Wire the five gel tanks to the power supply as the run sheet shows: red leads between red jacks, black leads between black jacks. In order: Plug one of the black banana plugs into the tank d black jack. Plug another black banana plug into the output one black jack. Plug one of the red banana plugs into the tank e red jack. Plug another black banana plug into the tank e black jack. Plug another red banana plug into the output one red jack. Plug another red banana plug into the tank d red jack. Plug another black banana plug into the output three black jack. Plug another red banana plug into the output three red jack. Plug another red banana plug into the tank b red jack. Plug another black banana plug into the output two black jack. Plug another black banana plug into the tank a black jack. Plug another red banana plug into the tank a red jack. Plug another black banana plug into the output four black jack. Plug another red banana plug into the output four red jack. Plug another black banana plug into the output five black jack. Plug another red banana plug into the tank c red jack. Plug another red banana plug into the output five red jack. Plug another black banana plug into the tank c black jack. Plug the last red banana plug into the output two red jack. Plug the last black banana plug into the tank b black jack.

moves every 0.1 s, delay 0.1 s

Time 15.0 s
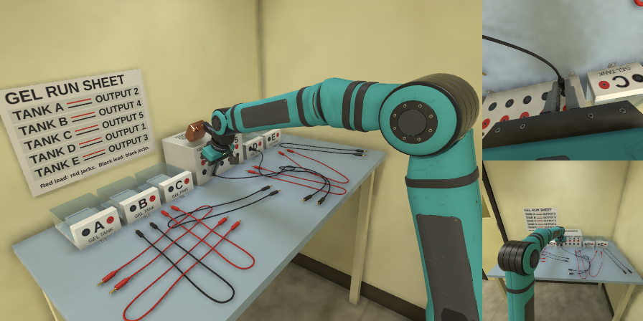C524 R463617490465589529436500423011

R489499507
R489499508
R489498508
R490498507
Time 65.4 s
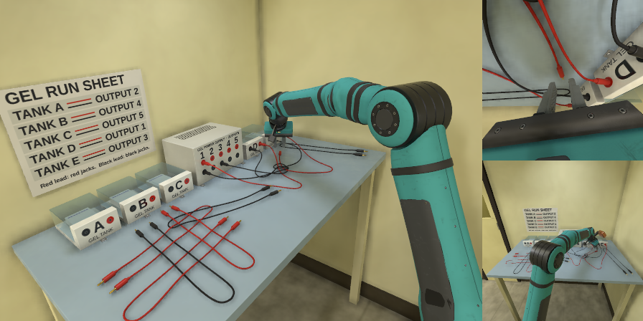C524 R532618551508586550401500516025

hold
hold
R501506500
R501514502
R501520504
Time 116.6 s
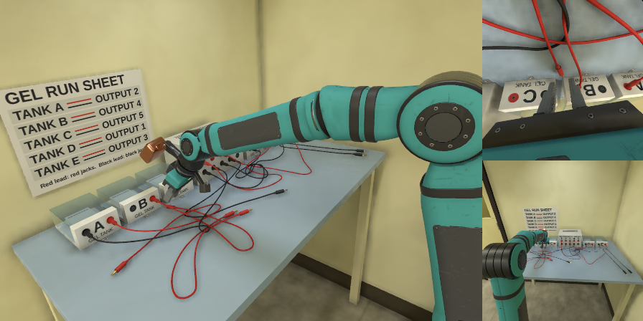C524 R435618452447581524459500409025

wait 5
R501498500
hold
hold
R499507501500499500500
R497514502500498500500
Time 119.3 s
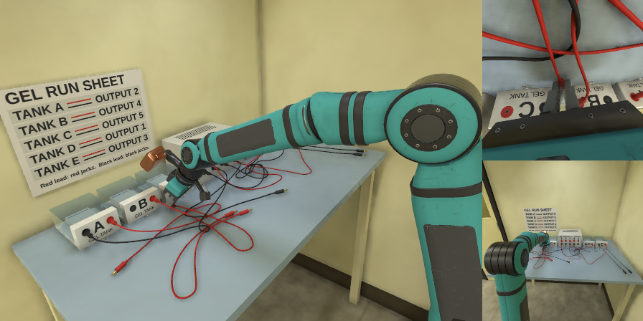C524 R434623453446581522462500408011

R518446515501502501500
R530450525501504501500
R541459535501506501500
R548468542500507501500
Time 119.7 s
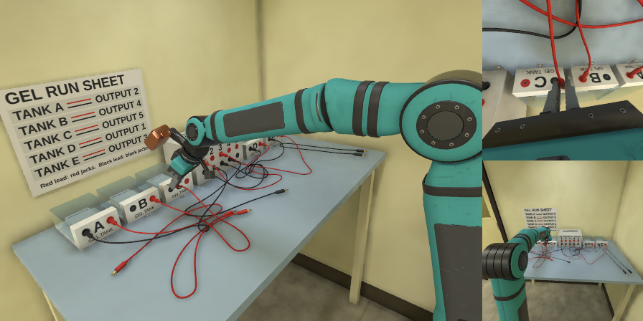C524 R442607460446580525458500409011

R550475545501507501500
R551480546501507501500
R552483547501507501500
R552486548501507501500
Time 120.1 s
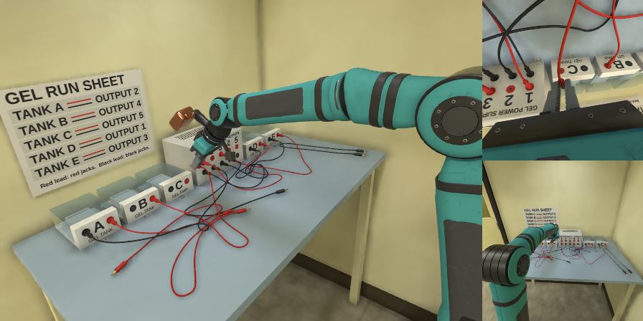C524 R461599477447579530451500413011

R551489549501507501500
R550492550501507501500
R549495552501507501500
R548498553502508500500
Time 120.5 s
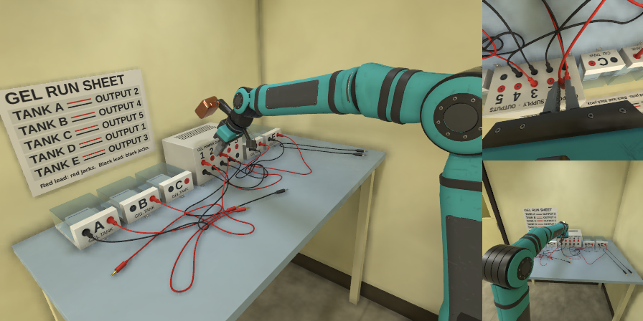C524 R476597492448578534445499417011

R542503553502507500500
R534508550502507500500
R522512542501506501500
R510514530
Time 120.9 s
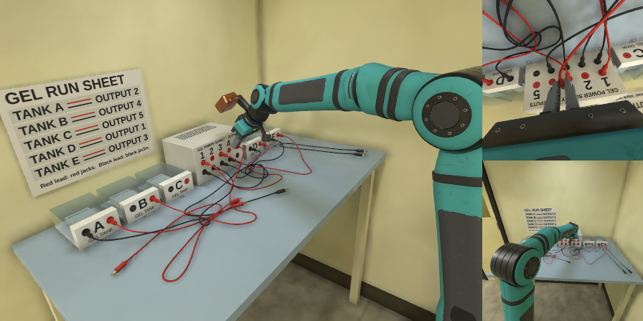C524 R488600511450578539438500422011

R503510517501503500500
R500505507
hold
hold
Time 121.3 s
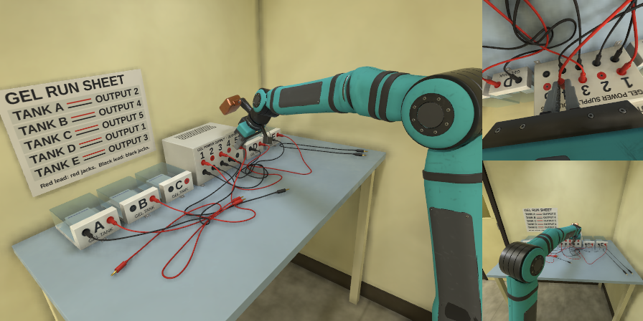C524 R488602514451577540436500423011

R500499499
hold
hold
hold
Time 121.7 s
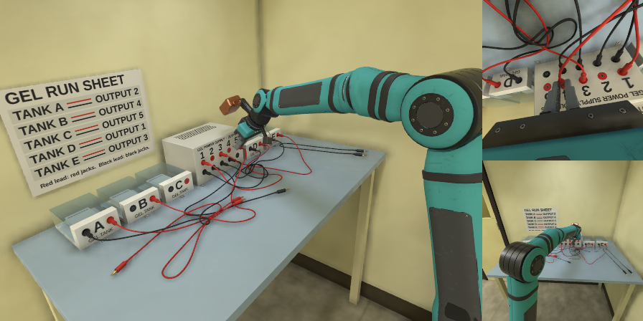C524 R488603514451577540436500423011

R500498498
hold
hold
R496507501500500501500
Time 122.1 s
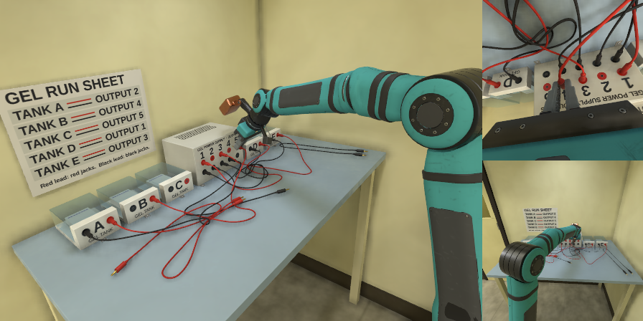C524 R488603514451577540436500423011

R493514504
R491516505
R492510505
R492503505
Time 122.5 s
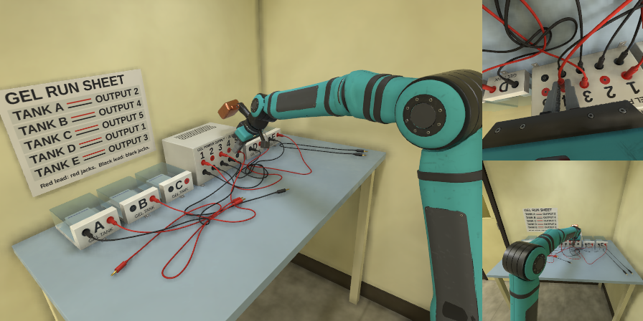C524 R485607516451577540436500423011

R491500506501500500500
R490499508
R489499509
R488498508
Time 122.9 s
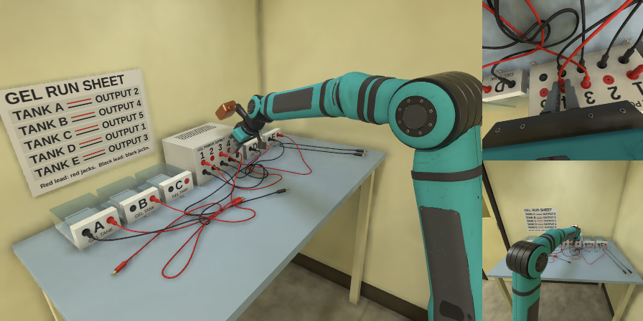C524 R482608519451577541436500423011

R490498506
R492498505
hold
hold
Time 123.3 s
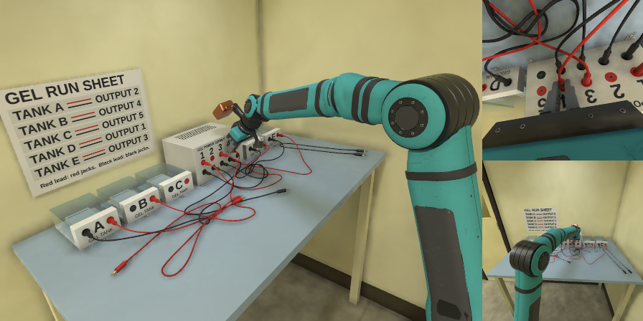C524 R481608520452578540436500423011

hold
R498498499
R501498497
hold
R501498497
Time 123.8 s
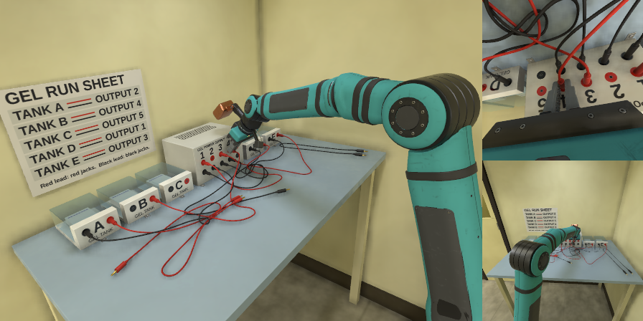C524 R481608519451577541436500423011

hold
hold
R500498497500499501514
hold
hold
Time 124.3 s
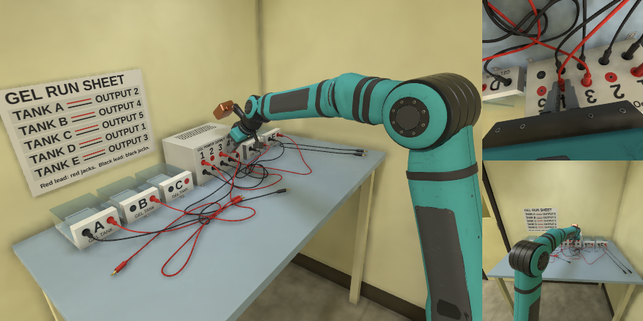C524 R481608519451577541436500423025

R501498499500500500500
R503494498
R506485495
R514472492500503500500
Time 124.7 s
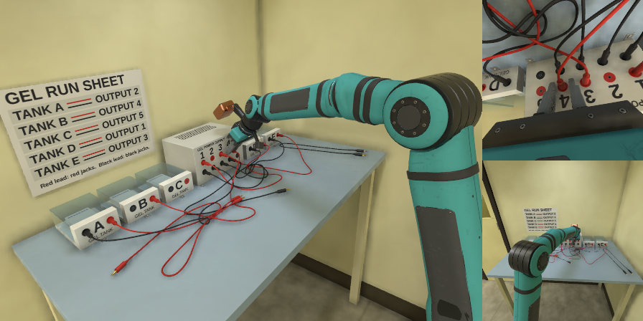C524 R482607519451577541436500423025

R526460490500507500500
R540457492499514499500
R553463497499522499500
R562474502498531499500
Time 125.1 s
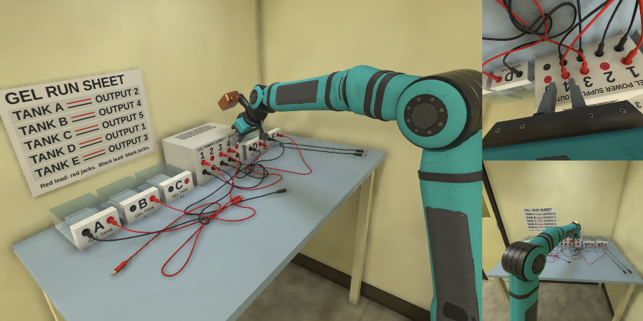C524 R493594516457577546427500432025

R567483506498538498500
R569489509498542498500
R570493511498545498500
R570496512498547499500
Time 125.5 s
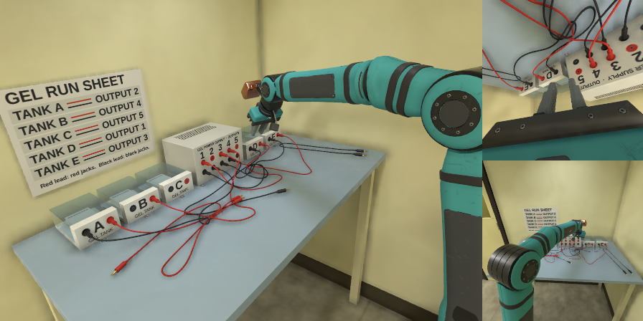C524 R512590518477579557407499464025

R571499512498548499500
R571502512498548499500
R571504513498548499500
R570506513498548499500
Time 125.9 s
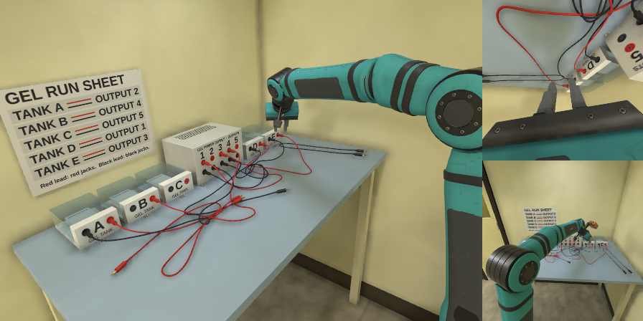C524 R536590523509581558402498517025

R569507513498548499500
R570509513497548500500
R569511513497548500500
R569514513498548501500
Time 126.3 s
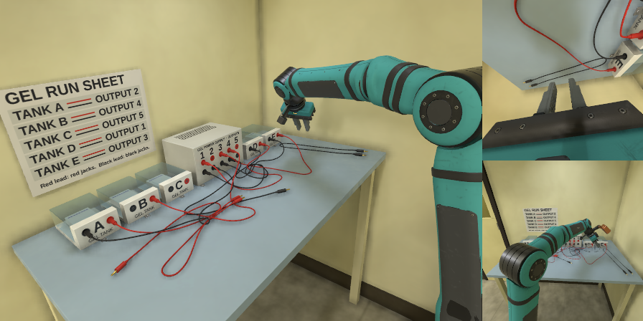C524 R559593527536583543425499566025

R568516513498548501500
R568518513498548501500
R567520513498548501500
R566524512499547501500
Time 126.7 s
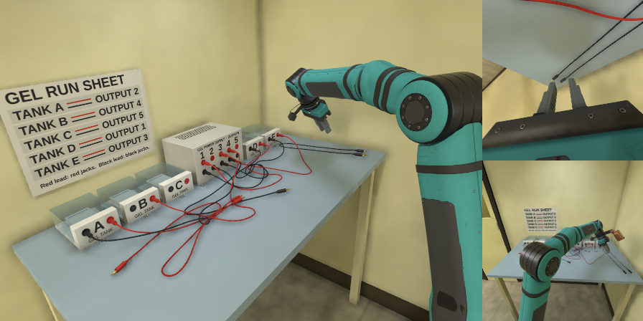C524 R584600532551585513477499597025

R564528511499546502500
R559531509499542502500
R551534508499537502500
R538533505500529501500
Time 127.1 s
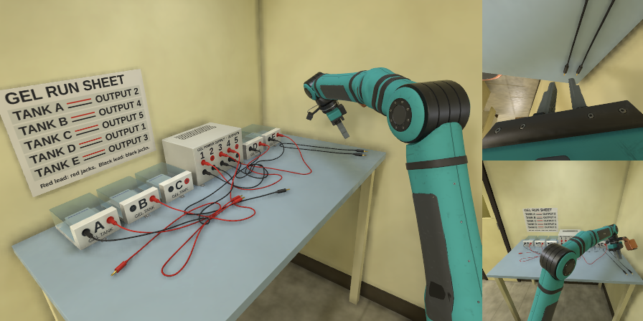C524 R603610536548587488525500597025

R525528502500521500500
R513519499500513500500
hold
hold
